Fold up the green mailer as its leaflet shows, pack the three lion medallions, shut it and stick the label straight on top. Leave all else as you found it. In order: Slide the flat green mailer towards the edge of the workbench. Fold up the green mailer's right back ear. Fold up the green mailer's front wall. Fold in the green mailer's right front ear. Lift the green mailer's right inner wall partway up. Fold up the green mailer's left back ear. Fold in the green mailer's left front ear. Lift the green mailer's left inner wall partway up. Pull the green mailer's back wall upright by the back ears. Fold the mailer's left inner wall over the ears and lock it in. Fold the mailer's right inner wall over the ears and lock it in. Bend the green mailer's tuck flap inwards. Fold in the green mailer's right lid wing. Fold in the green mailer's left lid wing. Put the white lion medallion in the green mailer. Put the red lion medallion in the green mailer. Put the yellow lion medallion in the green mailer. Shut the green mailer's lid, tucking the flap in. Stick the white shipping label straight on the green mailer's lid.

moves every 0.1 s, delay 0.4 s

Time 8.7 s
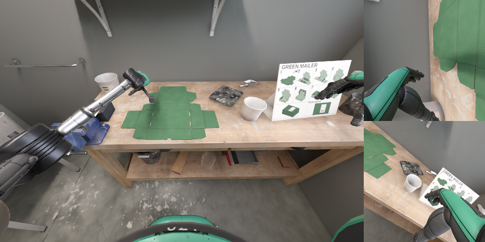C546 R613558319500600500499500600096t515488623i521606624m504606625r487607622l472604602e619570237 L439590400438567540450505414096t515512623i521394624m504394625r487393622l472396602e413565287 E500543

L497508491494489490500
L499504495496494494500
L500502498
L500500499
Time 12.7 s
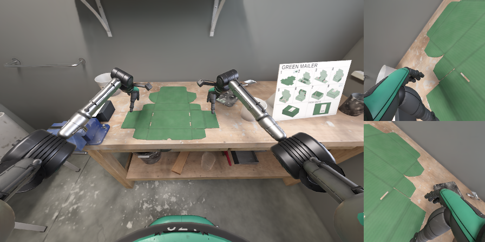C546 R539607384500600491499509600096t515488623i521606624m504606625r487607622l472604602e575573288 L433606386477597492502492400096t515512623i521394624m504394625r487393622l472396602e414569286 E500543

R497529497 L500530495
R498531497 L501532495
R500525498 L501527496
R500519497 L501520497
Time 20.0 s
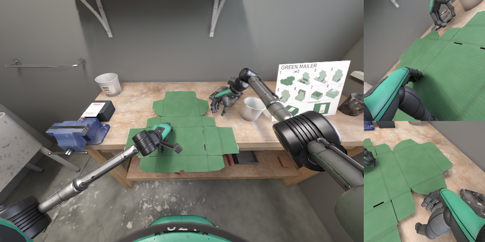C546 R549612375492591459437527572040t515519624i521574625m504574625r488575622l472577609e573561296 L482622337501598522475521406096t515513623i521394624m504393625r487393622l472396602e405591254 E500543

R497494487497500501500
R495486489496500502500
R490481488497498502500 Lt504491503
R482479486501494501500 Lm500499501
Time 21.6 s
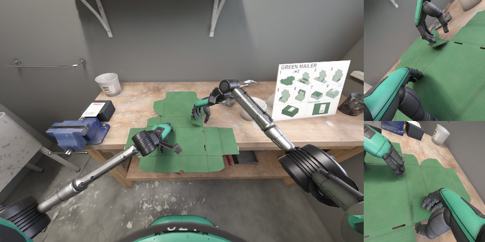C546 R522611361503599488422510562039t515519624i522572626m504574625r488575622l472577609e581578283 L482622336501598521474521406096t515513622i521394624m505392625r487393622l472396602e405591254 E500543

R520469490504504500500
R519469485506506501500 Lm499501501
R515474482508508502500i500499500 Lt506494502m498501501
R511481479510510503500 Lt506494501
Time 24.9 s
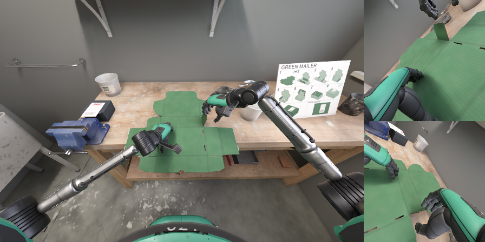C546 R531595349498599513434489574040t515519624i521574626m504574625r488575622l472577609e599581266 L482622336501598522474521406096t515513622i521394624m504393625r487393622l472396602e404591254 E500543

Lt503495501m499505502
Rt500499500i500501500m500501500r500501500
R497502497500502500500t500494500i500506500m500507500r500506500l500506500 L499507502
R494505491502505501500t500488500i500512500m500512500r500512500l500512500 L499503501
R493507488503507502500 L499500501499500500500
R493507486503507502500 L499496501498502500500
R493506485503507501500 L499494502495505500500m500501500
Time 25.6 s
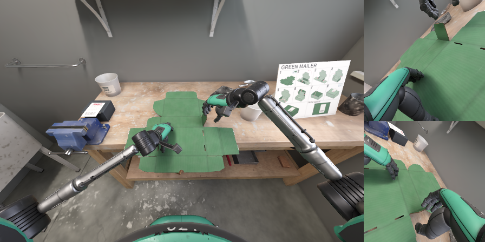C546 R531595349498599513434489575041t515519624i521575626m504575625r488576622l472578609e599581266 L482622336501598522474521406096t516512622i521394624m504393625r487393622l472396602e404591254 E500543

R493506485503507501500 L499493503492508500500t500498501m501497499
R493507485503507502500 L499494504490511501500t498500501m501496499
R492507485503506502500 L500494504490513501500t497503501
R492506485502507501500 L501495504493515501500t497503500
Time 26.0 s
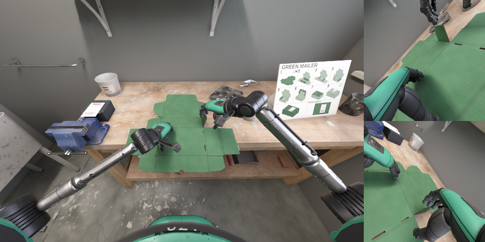C546 R528597343497598518442484580063t515508624i521586626m504586625r488587622l472589609e599584260 L482620336502598518472518406096t519509622i521394624m503398627r487393622l472396602e404591254 E500543

R493506485502507501500 L501497503497517500500t498503500
R493507485503507501500 L501499502499518500500
R492507484503507501500 L501500502500518501500
R492507484503507502500 L501500502500518500500
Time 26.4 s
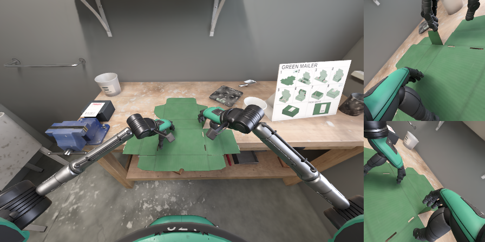C546 R525600337496597522450479584064t515507624i521586626m504586625r488587622l472589609e599588253 L482619337502600505458505410096t517509623i521394624m504394626r487393622l472396602e403586261 E500543

R493507484503507502500 L501500502499518500500
R493507484503506501500 L501500502499518501500
R493506485503506501500 L502500503500518501500
R493506484503507501500 L502501502500518500500
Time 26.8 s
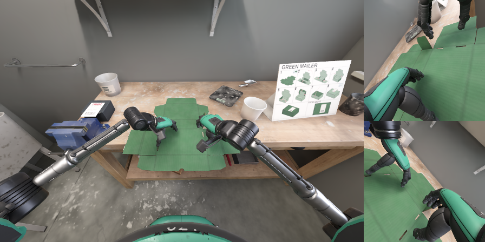C546 R522602331497596526460475588064t515507624i521586626m504586625r488587622l472589609e597592248 L482618338501600502435502424096t515512623i521394624m504394626r487393622l472396602e401582264 E500543

R493507484502507501500 L502500502500518500500
R492507484502507502500 L501500502500518501500
R492506484503507502500 L501500502500518501500
R493506484503507501500 L502500502500518500500
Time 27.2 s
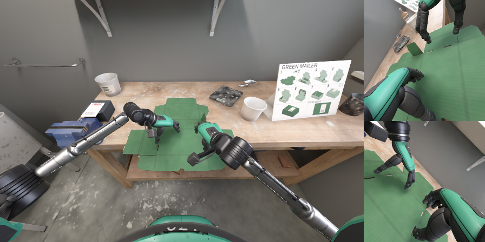C546 R519605323498595532472469591064t515507624i521586626m504586625r488587622l472589609e594596240 L483618339500600501415501447096t515512623i521394624m504394626r487393622l472396602e401580268 E500543

R493507484503507501500 L502500502499518501500
R493507484503507501500 L501500503499518501500
R493507484503507501500 L501501502500517501500e510494512
R492507483503507502500 L501506501500513500500
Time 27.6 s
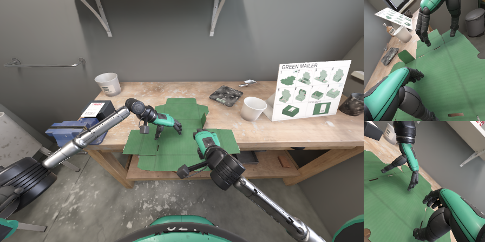C546 R516608316499593536483464592064t515507624i521586626m504586625r488587622l472589609e590599233 L483618339500600500404500473096t515512623i521394624m504394626r487393622l472396602e404578272 E500543

R492506483503506502500 L501512501500508500500
R492507483503506501500 L501516500500504500500
R493507484503507501500e491502489 L500516500
R495504489502505501500 L499515499
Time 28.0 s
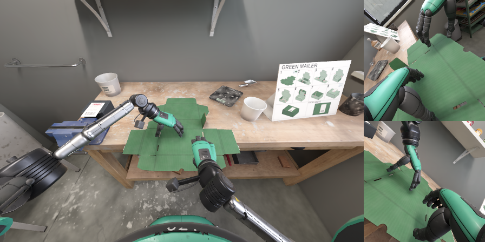C546 R513611310501591540493460591064t515507624i521586626m504586625r488587622l472589609e585602226 L484619341499600500400499499096t515512623i521394624m504394626r487393622l472396602e408577277 E500543

R498502496 L499514499499500503500m499499501
L499513500m500499501
Lm500498502
Lm499498502
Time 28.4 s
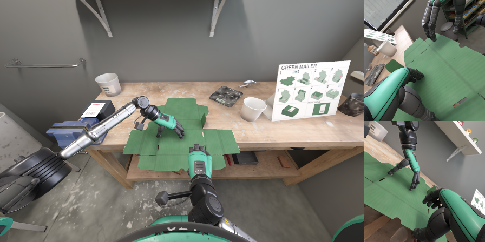C546 R510614303503590545503455589064t515507624i521586626m504586625r488587622l472589609e581603220 L485623342501600501400501504096t515512623i521394624m505395624r487393622l472396602e411577279 E500543

hold
Lm498498502
hold
R501499502 Lt499499500m498497502
Lm498497502
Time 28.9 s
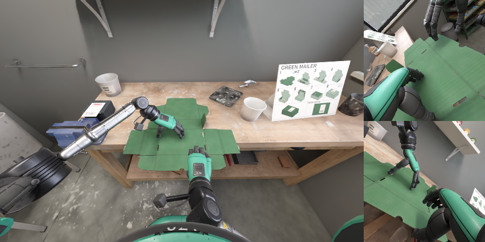C546 R510614302503589545504455589064t515507624i521586626m504586625r488587622l472589609e581603219 L485623342502600501400502505096t516513623i521394624m505395624r487393622l472396602e411578279 E500543

Lm498497502
Lm498497502
Lm498497502
hold
Lm498496502
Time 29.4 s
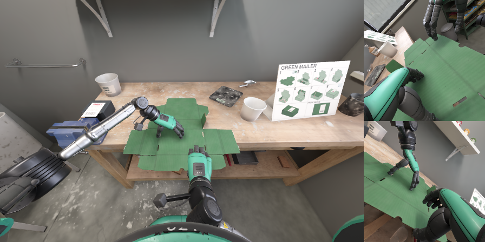C546 R510614303503589545504455589064t515507624i521586626m504586625r488587622l472589609e581603219 L485623342503600501400502505096t515513623i521394624m504394625r487393622l472396602e411578278 E500543

Lt499499500
hold
Lt500498500
Lm498496501
Lt500497501
Lt500497501
Lt500496501m498496500
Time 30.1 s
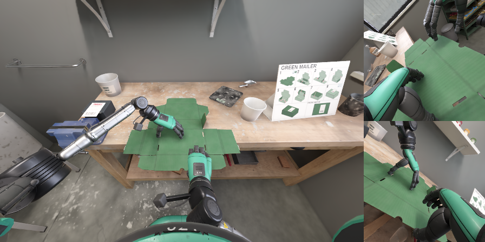C546 R510614303503589545504455589064t515507624i521586626m504586625r488587622l472589609e581603219 L485622342503600501400503505096t515512623i521394624m504394626r487393622l472396602e411578278 E500543

hold
Lm498496500
hold
hold
Lm497496501
Lt500498500
hold
Lm497497501
Lt500497501
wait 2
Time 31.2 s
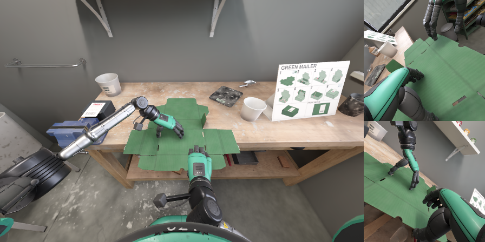C546 R510614303503589545504455589064t515507624i521586626m504586625r488587622l472589609e581603219 L484623342502600501400502505096t515510623i521394624m504393625r487393622l472396602e411578278 E500543

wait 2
R500517505502501500500
R499531508504502500500 Lt500498500
R499529512503502500500
R499518517502502500500 Lt501498500
R499501518503502500500 Lt501497501
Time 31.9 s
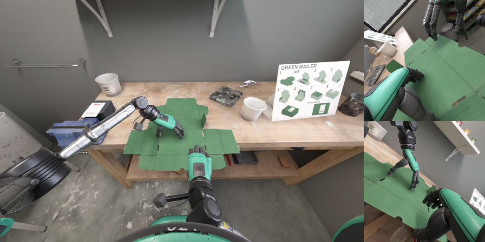C546 R510614303503589545504455589064t515507624i521586626m504586625r488587622l472589609e581603219 L484623342503600501400502505096t515510623i521394624m504394625r487393622l472396602e411578278 E500543

R498486515505502500500
R499476510508503500500
R499470509511504499500t501503500e492504507
R499469515509505499500t502506500e489505512
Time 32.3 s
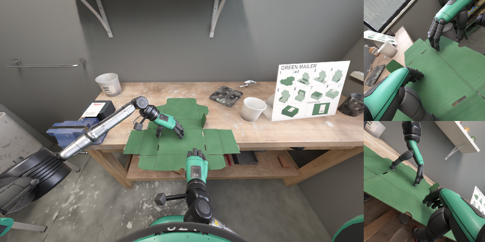C546 R509624307505587549506451587064t515507624i521586626m504586625r488587622l472589609e580603220 L484623342503600501400502505096t515510623i521394624m504394625r487393622l472396602e411578279 E500543

R500471523506505500500t503508501
R500477531503504500500t504508501
R501485538500504500500t504509501 Lt501498500
R502496541497503501500t505512501 Lm498496500
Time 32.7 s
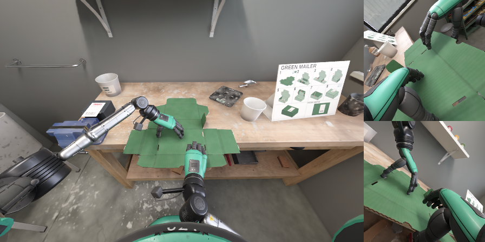C546 R508615312508581558510441580070t513501624i521586626m504586625r488587622l472589609e577605222 L484622342503600501400502505096t515510623i521394624m504394625r487393622l472396602e411578279 E500543

R502506541494502501500t505513501e485502525
R502511535492502502500t505512500e492499528 Lm499496500
R502512528492501503500t505512500e498497527
R502509517494500502500t505511500e501498517
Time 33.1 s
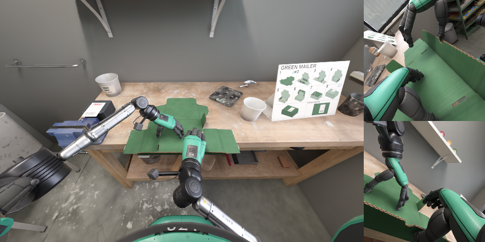C546 R508605323512578562514437577070t512501624i521586626m504586625r488587622l472589609e569607230 L484622342502600501400502505096t515510623i521394624m503394625r487393622l472396602e411578279 E500543

Rt506513501e501499507 Lm499496501
Rt507514501
Rt507515501
Rt507516500
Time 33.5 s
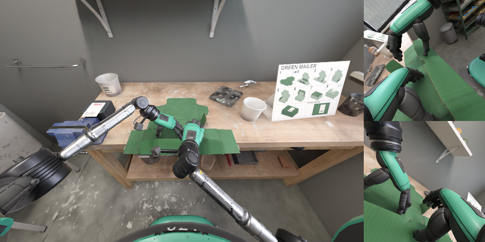C546 R508608334512583554517445582066t514505624i521586626m504586625r488587622l472589609e565607241 L484623342502600501400502505096t515510623i521394624m504393625r487393622l472396602e411578279 E500543

Lt502498501m499496502
Rt508517500
Rt508518500
Lm500496501
Rt509519500
R502505508t509519499
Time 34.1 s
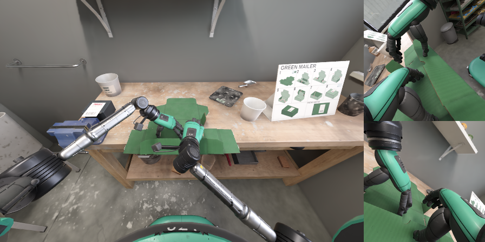C545 R508608336510586549517450585067t513504624i521586626m504586625r488587622l472589609e565607243 L484623342502600502400502505096t515510623i521394624m503394625r487393622l472396602e411578279 E500543

R504503503502499499500t505511500i500497500m500496500r500497500l500498500
R509497488503495499500t502512500i500492500m500491500r500491500l500492500 Lm500495500
R514494474502490500500t500513500i500489500m500489500r500488500l500490500
R520498470497486500500t498506500i500498500m500499500r500494500l500494500
R524503474493485500500t499515498i500493499m500497499r500495500l500495500e552483482
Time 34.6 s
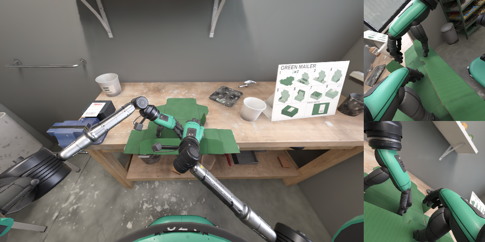C545 R508608336510586549516450585066t514505624i521586626m504586625r488587622l472589609e565607243 L484622342503600502400503505096t516509623i521394624m504394626r487393622l472396602e411578279 E500543

R526507481490485500500t499507499i500498499m500500499 Lt499499500m498496500
R527510487488486499500i500497500m500497500r500496500l500496500
R528511491487486498500t500502500i500498500m500496500r500495500l500495500
R528511493487486498500t500503500i500497500r500501500l500501500
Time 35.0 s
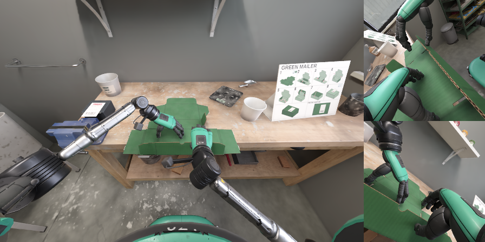C546 R513607326504587550505450587045t516517624i521577626m504577625r488577622l472579609e578604235 L485622342502600501400502505096t517509623i521394624m505393625r487393622l472396602e411578278 E500543

R528511494487487498500t499495501i501500500m500499501 Lt499498500m498496501
R525510495488489498500t499494501i500501500
R514506498493494499500
R505502501497498500500 Lt498498500m498496501
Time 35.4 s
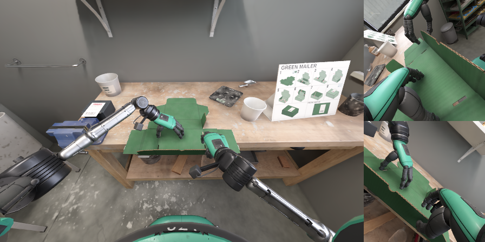C546 R525611317496594533482467593034t516525623i521574625m504574625r488572622l472574610e599594231 L484622342502600501400502505096t517509623i521394624m505393625r487393622l472396602e411578279 E500543

Lt498497501m497496501
hold
hold
hold
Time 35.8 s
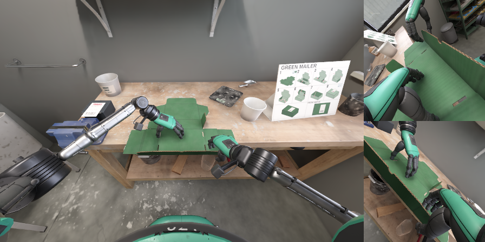C546 R533615314495598519469480593039t515520624i521574625m504574626r488575622l472577610e612581232 L484622342502600501400502505096t516509623i521394624m505394625r487393622l472396602e411578278 E500543

R500501502
hold
Lt498498500
R501501502
Lm498495501
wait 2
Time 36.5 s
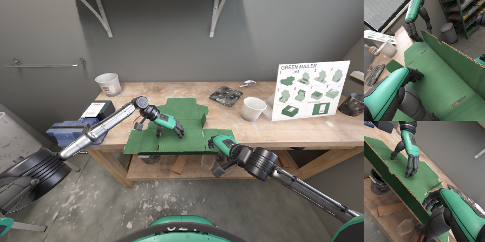C546 R533615314495598519469480593039t515520624i521574625m504574626r488575622l472577610e612581233 L485622342502600501400502505096t516509623i521394624m504394625r487393622l472396602e411578279 E500543

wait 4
Lm498495501
hold
hold
Lt498497501
hold
hold
hold
Lt498498500
hold
Lt498499500
hold
hold
hold
Lt499499500
hold
R506504507496501499500
R514508513491502497500 Lm499494500
R513508523490498497500 Lt499498500
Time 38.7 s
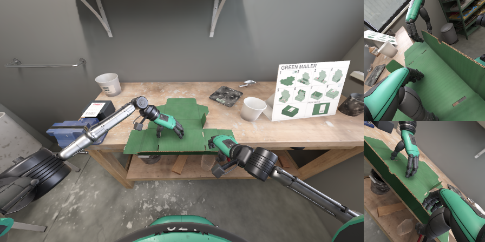C546 R533615314495598519469480593039t515520624i521574625m504574626r488575622l472577610e612580233 L485622342503600501400502505096t515509623i521394624m504394626r487393622l472396602e411578278 E500543

R505505532492493498500
R495502535495488498500
R488501534497484499500 Lt499498501m498495500
R481500528499482500500
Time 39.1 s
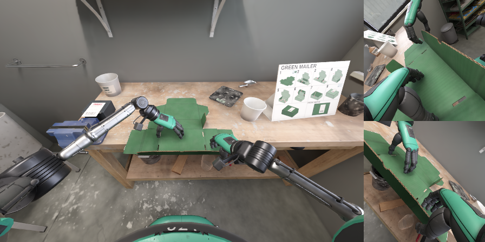C546 R536616316497599513470487594039t515520624i521574625m504574626r488575622l472577610e612580235 L484622342502600501400502505096t515509623i521394624m504394626r487393622l472396602e411578279 E500543

R475500521500482500500
R470501514500482500500t500503500
R467502507499482501500 Lt499498500
R467503499497483501500t501504500
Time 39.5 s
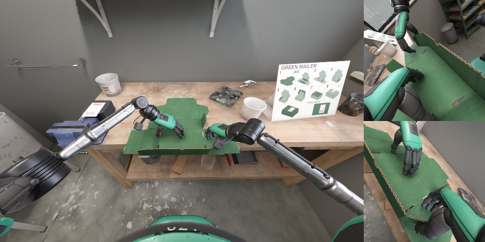C546 R533617331499600504451496587042t515517625i521574625m504574626r488575622l472577610e608583249 L484622342502600501400502504096t515509623i521394624m504393625r487393622l472396602e411578279 E500543

R467503492494484502500
R473504487491488503500t501503499 Lt499499500
R482505484489492503500
R491504485491495503500
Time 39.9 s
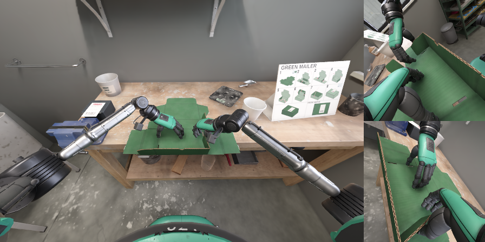C546 R522617335499600503431497573041t514518625i521574625m504574626r488575622l472577610e600585260 L484622342502600501400502505096t515509623i521394624m504394625r487393622l472396602e411578279 E500543

R497503489494498502500
R500501496498500500500t501500500 Lm497495501
R502499503503501499500t501499500
R506496510508503499500t501498501
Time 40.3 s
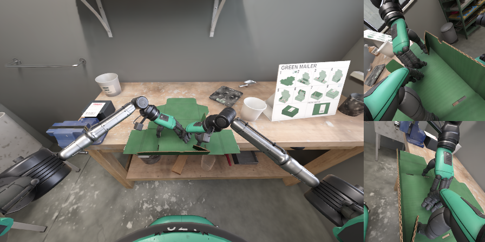C546 R510619328496599490419503558038t515521624i521574625m504574626r488575622l472577610e594586265 L484622342502600501400502505096t515509623i521394624m504393625r487393622l472396602e411578279 E500543

R510494515512505498500
R517491516511509498500t501498501
R524488515507513499500t501498500
R529487512504516500500
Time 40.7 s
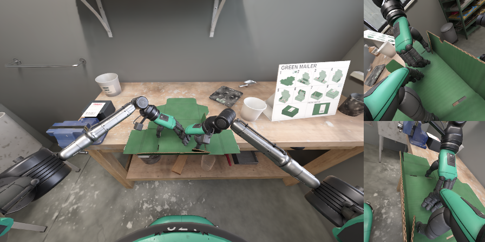C546 R509619326496599488418504557037t515522624i521574625m504574626r488575622l472577610e594587265 L485622342502600501400502505096t515509623i521394624m504394625r487393622l472396602e411578279 E500543

R531488509502517501500t499500500
R531490505502518501500
R530492503503518502500
R529493501503518502500
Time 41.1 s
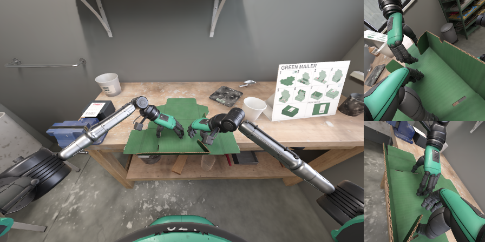C546 R517614332498600504428496569040t516519625i521574625m504574626r488575622l472577610e598585262 L485622342502600501400502505096t515509623i521394624m504394625r487393622l472396602e411578279 E500543

R529494499504518502500
R528494497505517501500
R528495496505517501500 Lt500498500
R527498494506517502500
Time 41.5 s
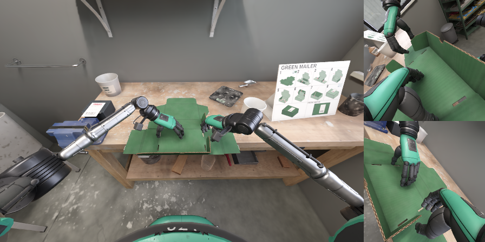C546 R530609334496600509450490586040t515519625i521574625m504574626r488575622l472577610e605583254 L485622342502600501400502505096t515509623i521394624m504394625r487393622l472396602e411578279 E500543

R524502490508515502500
R521507484511513501500e512489465
R518511479513512501500
R516513477514511501500
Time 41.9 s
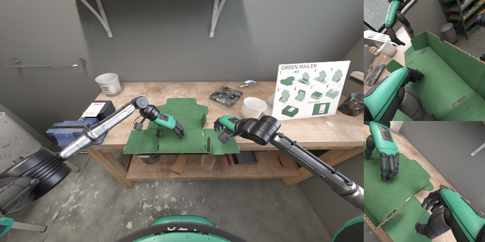C546 R541606332497599516471483594040t515519625i521574625m504574626r488575622l472577610e611580245 L485622342502600501400502505096t515509623i521394624m504394625r487393622l472396602e411578279 E500543

R516514477514510501500
R512511484510507500500
R506506494
Lm498495500
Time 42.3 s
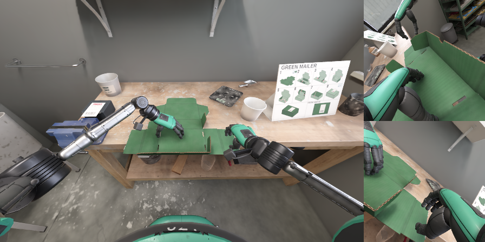C546 R551608324499594535494465593040t515519625i521574625m504574626r488575622l472577610e616575229 L484622342502600501400502505096t515509622i521394624m504393625r487393622l472396602e411578279 E500543

hold
hold
hold
hold
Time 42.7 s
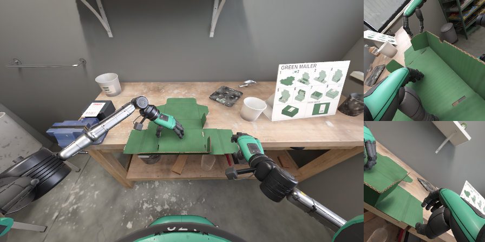C546 R555611319501588547502453588040t515519625i521574625m504574626r488575622l472577610e614575214 L484622342502600501400502505096t515509622i521394624m504393625r487393622l472396602e411578279 E500543

R501502502
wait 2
Lm498495501
hold
R501501502
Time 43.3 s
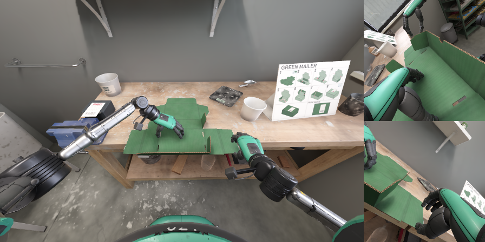C546 R555611319502589546502454589040t515519625i521574625m504574626r488575622l472577610e614575214 L484622342502600501400502505096t515509622i521394624m504393625r487393622l472396602e411578279 E500543

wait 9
Lt501499501
hold
hold
hold
hold
hold
Lt500499500
hold
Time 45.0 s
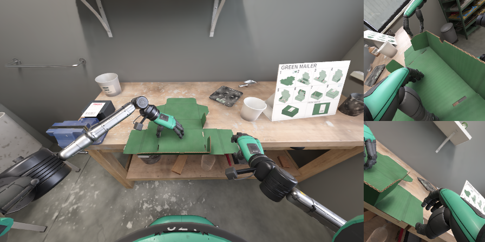C546 R555611319502589546502454589040t515519625i521574625m504574626r488575622l472577610e614575214 L485622342502600501400502505096t516509623i521394624m504394625r487393622l472396602e411578279 E500543

Lt500498500
hold
hold
Lm497495500
Lt500498501
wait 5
R503520502507502500500 Lt501499500m498495501
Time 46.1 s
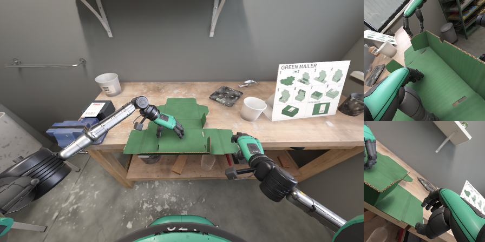C546 R555611319502589546502454589040t515519625i521574625m504574626r488575622l472577610e614575214 L484622342502600501400502505096t515509623i521394624m504394625r487393622l472396602e411578279 E500543

R504537504514502500500e469525469
R502536510512501499500e470525480 Lt500499500
R501522518507500499500
R501506523502497498500
R500494521497494495500
R498483515494491492500
